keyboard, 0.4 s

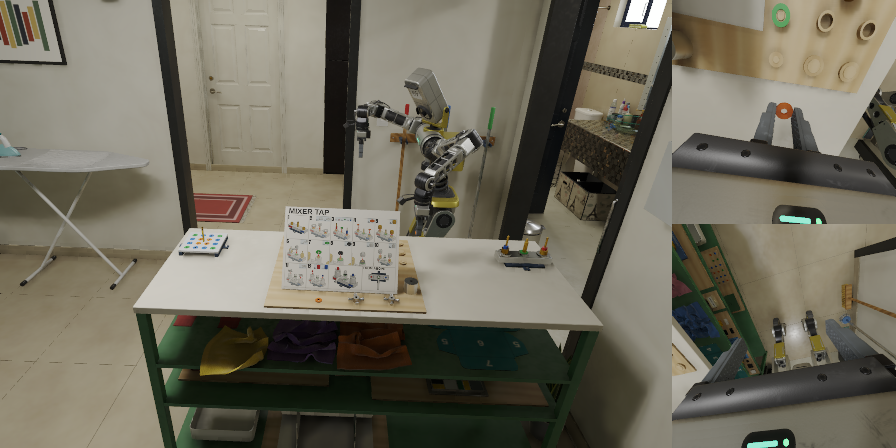R 150 664 2212, 0 100 0, 6 0 100, 110. L 353 779 1541, 0 100 1, 9 -1 100, 22. Base. Camera 927, 1 44 90, 100 -3 0

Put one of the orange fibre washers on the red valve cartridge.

L> x7 B -11 0 1.6
